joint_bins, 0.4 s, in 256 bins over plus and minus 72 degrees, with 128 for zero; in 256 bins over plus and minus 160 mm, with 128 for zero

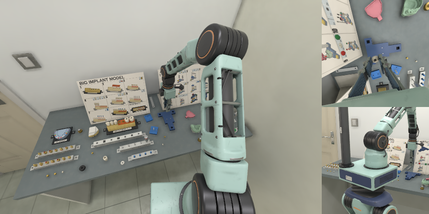R joints 7 46 21 92 -21 46 -86, 568 76 107, 0 0 -100, -94 -33 0, 25. Torso joints 407. Base. Camera -1 133 741, 67 -2 -74, -3 -100 0

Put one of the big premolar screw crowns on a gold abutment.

110 126 128 128 129 129 148 0 128 128 128 128
